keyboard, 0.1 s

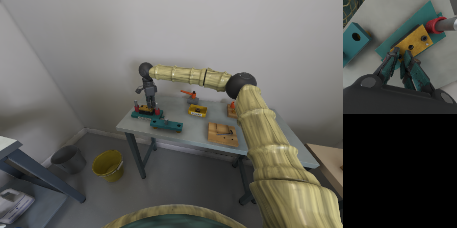R -141 437 660, 0 100 0, -36 0 93, 14. Camera 1385, 0 62 79, 100 0 0

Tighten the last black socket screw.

> q11
